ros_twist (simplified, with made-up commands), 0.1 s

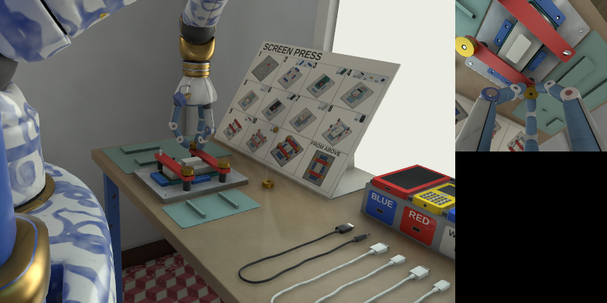R 384 -352 60, -1 -1 -100, 91 40 -1, 19, tips 0 -17 146, 16 8 146, -15 9 146. Base. Camera -441 -117 359, 88 -33 -35, -33 -94 6

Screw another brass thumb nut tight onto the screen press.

twist: {linear: {x: -0.003, y: -0.003, z: -0.001}, angular: {x: 0.00, y: 0.00, z: -2.13}}
gripper: {position: 0.005}
thumb: {thumb_x: 0.000, thumb_y: 0.000, thumb_z: 0.000}
index: {index_x: 0.000, index_y: 0.000, index_z: 0.000}
middle: {middle_x: 0.000, middle_y: 0.000, middle_z: 0.000}
cmd_vel: {linear: {x: 0.000, y: 0.000}, angular: {z: 0.00}}
